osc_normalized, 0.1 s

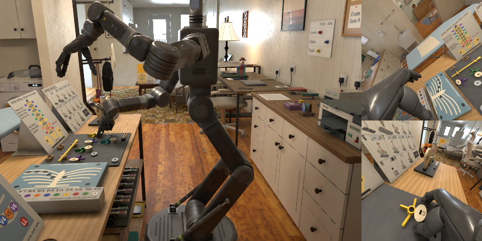R 484 -117 790, 42 0 -91, 0 -100 0, 41, tips 15 19 124, 24 74 125, 6 75 125, -10 40 64, -21 39 57. L 420 351 1174, -1 3 -100, -100 0 1, 96, tips 15 12 123, 21 -106 124, 4 -106 125, -13 -107 122, -28 -104 102. Base. Camera 85 1458 1297, -3 -96 -27, -100 4 -2

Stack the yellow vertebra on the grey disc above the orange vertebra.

[-0.001, -0.025, 0.064, 0.000, 0.000, 0.000, 0.47, 0.001, 0.008, -0.003, -0.002, -0.013, -0.003, 0.000, -0.012, -0.003, 0.000, 0.000, -0.006, 0.000, 0.000, 0.000, 0.000, 0.000, 0.000, 0.000, 0.000, 0.000, -1.00, 0.000, 0.000, 0.000, 0.000, 0.000, 0.000, 0.000, 0.000, 0.000, 0.000, 0.000, 0.000, 0.000, 0.000, 0.000, 0.000, 0.000, 0.000]
